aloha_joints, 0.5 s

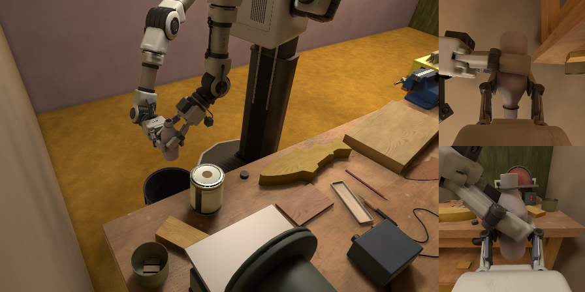R joints 80 -16 51 119 -78 24, 650 128 890, 26 96 9, 97 -26 0, 48. L joints 116 -16 107 -7 42 11, 656 116 907, 74 -20 -64, 26 97 0, 49. Torso joints 710. Camera 1127 682 1483, -61 -48 -63, -65 76 5
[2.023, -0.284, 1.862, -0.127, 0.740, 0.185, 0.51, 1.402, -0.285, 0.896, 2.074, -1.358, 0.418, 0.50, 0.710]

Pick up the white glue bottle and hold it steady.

[2.023, -0.286, 1.861, -0.127, 0.737, 0.188, 0.72, 1.399, -0.285, 0.888, 2.072, -1.356, 0.420, 0.42, 0.710]
